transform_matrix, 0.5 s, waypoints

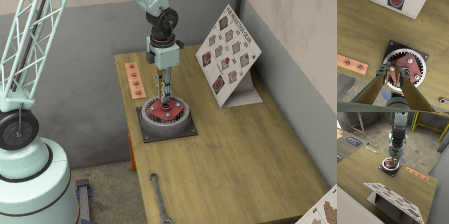R 256 -531 896, 0 0 -100, -97 -22 0, 16. Camera -1043 -289 1938, 74 -15 -65, -20 -98 -1
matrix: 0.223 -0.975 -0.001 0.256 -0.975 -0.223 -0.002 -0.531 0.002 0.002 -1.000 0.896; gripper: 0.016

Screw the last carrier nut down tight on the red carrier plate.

matrix: -0.089 -0.996 -0.002 0.254 -0.996 0.089 -0.002 -0.530 0.002 0.001 -1.000 0.896; gripper: 0.009
